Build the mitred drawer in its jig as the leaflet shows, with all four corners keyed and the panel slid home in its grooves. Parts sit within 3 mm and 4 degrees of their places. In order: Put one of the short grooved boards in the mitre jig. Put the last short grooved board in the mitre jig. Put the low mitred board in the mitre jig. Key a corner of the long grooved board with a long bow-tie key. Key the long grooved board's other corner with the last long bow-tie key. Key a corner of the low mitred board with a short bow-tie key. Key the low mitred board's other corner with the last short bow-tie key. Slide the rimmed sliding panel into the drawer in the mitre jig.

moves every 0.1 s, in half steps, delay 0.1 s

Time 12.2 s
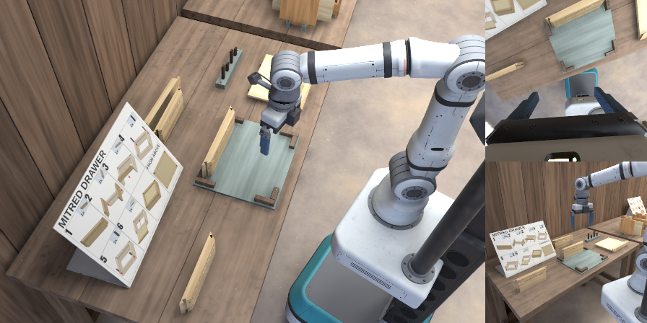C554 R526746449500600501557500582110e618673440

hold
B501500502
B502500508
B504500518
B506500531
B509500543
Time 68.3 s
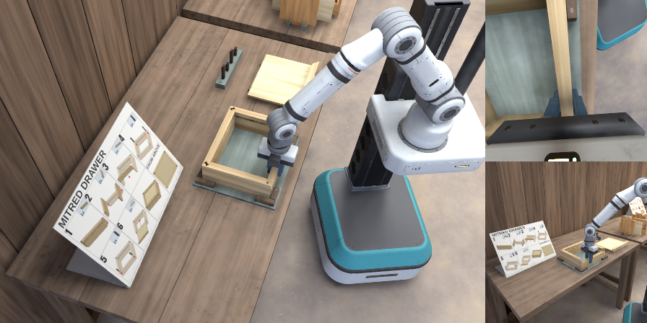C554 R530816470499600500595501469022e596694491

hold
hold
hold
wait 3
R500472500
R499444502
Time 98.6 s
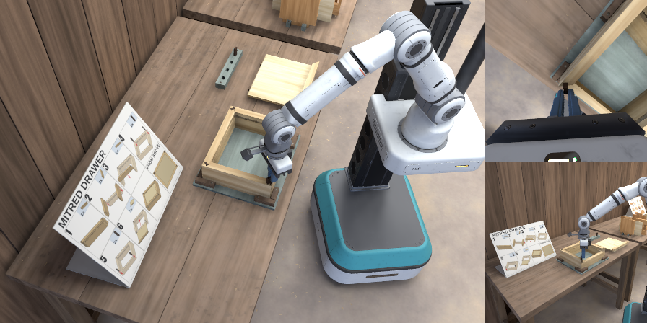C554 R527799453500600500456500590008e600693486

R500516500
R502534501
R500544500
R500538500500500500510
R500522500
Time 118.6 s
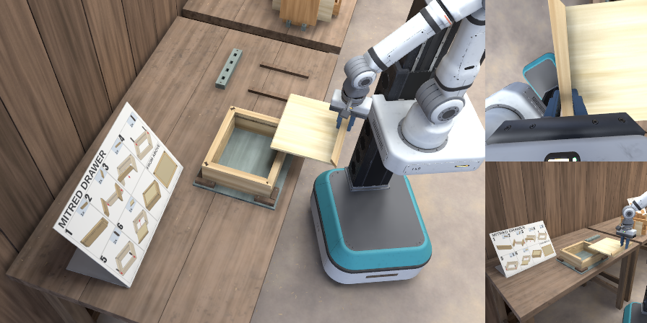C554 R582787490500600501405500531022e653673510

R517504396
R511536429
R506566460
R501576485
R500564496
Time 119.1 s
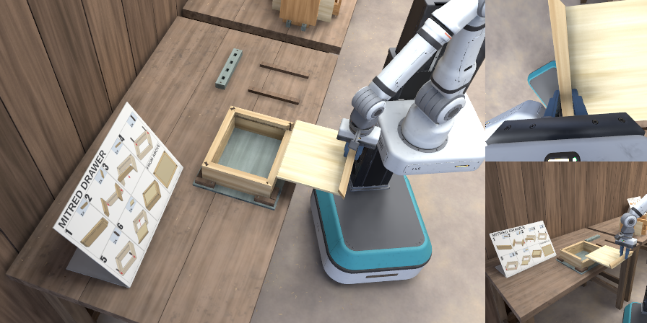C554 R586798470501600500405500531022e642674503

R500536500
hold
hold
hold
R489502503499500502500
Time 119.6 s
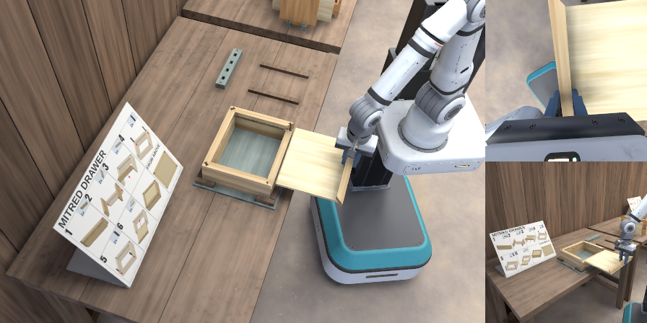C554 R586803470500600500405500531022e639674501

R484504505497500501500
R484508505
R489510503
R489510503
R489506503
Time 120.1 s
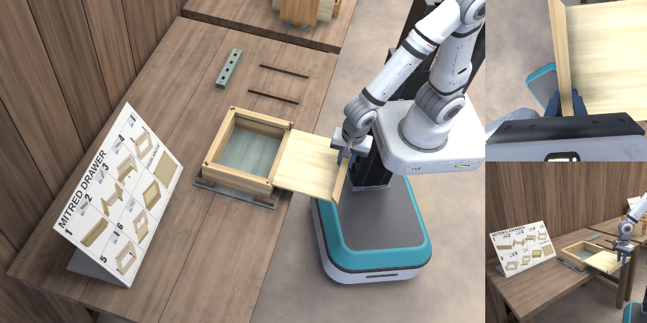C554 R583805471501600499405501531022e635675500

R488502505
R486500506
R484500505
R486500506
R491500504
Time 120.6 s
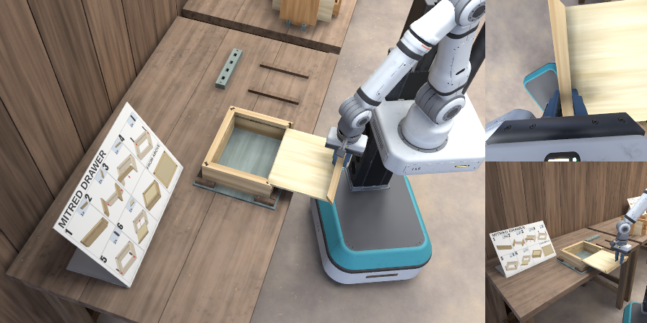C554 R579806473500600499405500531022e632676499

hold
hold
hold
R480498507
R461498513501500503500
R450498516
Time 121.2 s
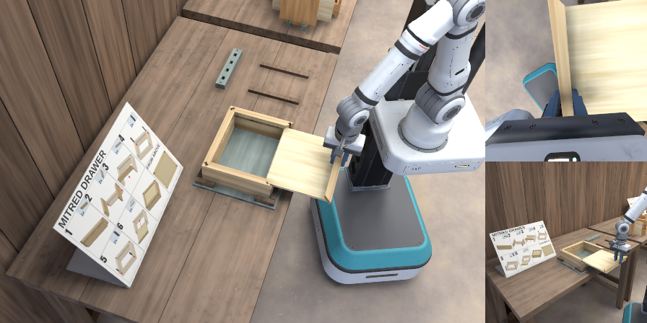C554 R577806473500600499405500531022e631676499

R449498518
R445498518501502503500
R442498519
R442498519
R442498519
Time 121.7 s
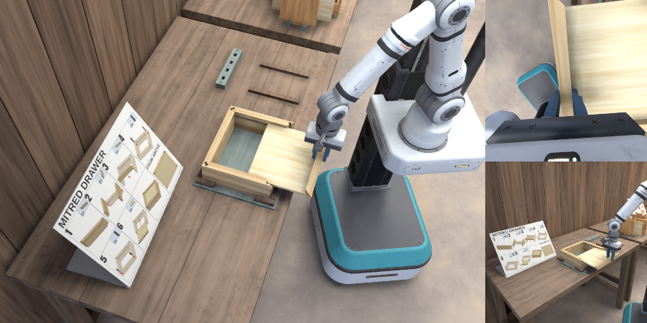C554 R562806478499600499405499531022e621679499

R441500521
R441498521
R444498520
R444498520
R450500516
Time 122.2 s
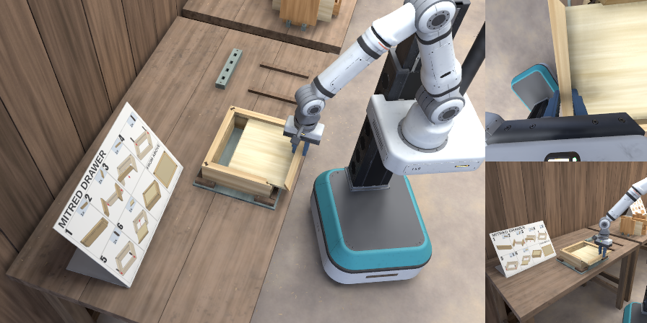C554 R546806483499600499405499531022e611683500

R458500514
R469498511
R477498508
R483498507
R486498506
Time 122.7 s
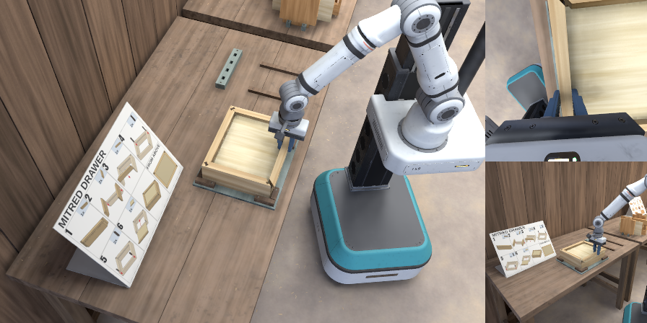C554 R537806486499600499405499532022e606686501

R489498503
hold
hold
R497500501500498500510
hold
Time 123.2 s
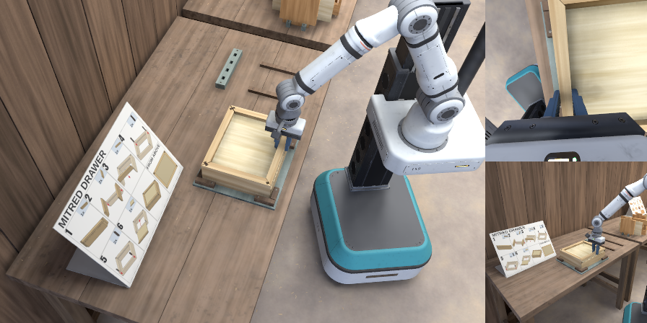C554 R536806487499600499405499532022e605687501

hold
hold
hold
hold
hold
R503500499
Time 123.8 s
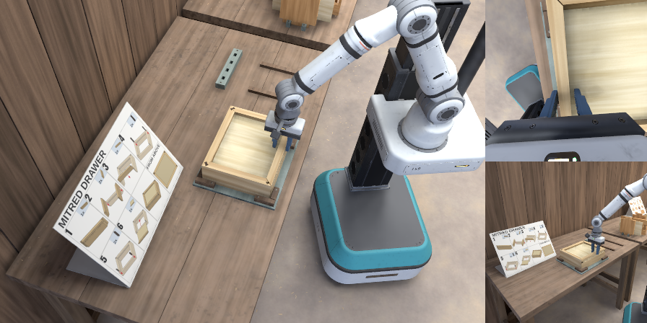C554 R535806487499600499405499531032e605687501

R503484499
R503456499
R511424501
R525402504
R544394508
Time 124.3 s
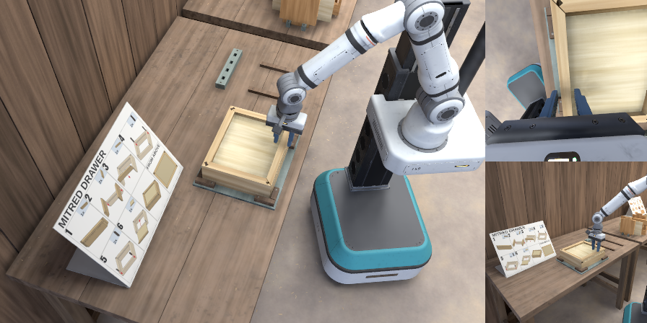C554 R537795487499600499405499531032e615681503

R556396510
R555412512
R544434508
R527460505
R511484501
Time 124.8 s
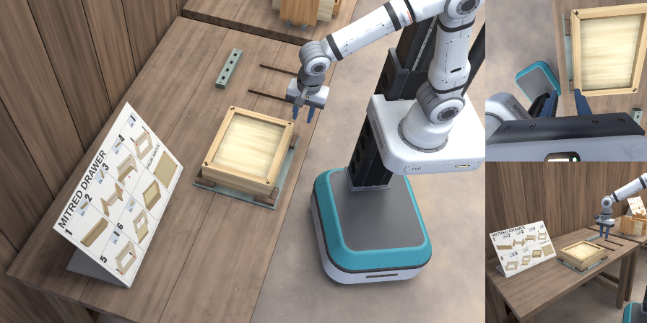C554 R550772490498600499405498531032e634675506

hold
hold
hold
hold
hold
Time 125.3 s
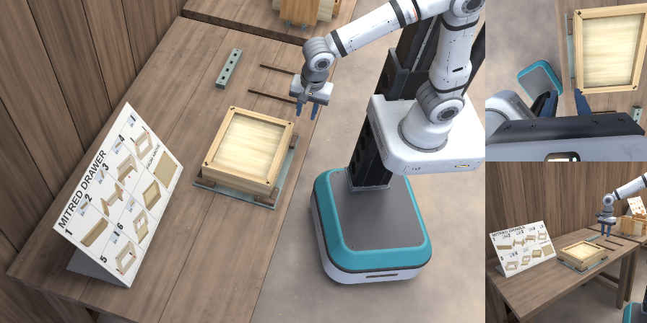C554 R550771490499600499405499531032e634675506

hold
hold
hold
hold
hold
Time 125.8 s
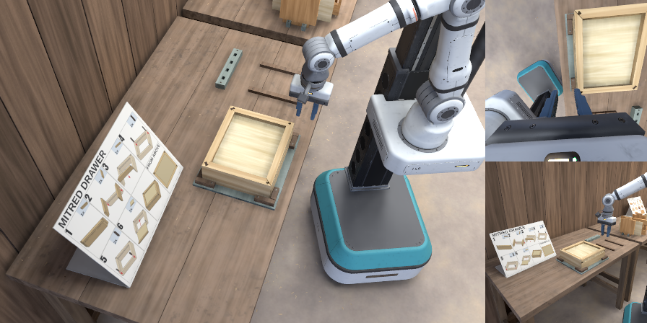C554 R550771490499600499405499531032e634675506

done
